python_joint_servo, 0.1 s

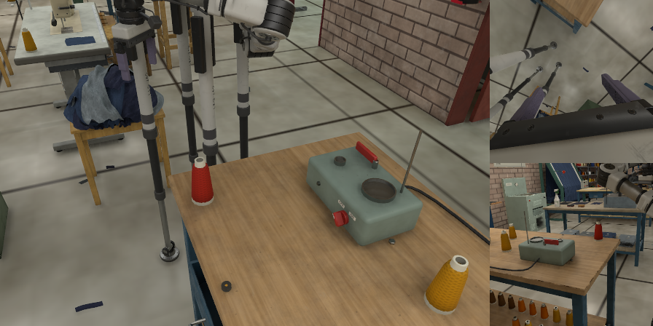R joints 58 115 72 101 61 101 14, 52 -404 270, 0 0 -100, 0 -100 0, 110. Torso joints 622. Camera 685 -1196 671, -31 74 -59, 92 39 0
arm.servo_j([1.006, 2.012, 1.250, 1.766, 1.065, 1.769, 0.246])
arm.gripper.move(0.110)
torso.move(0.622)

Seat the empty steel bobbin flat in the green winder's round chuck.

pass
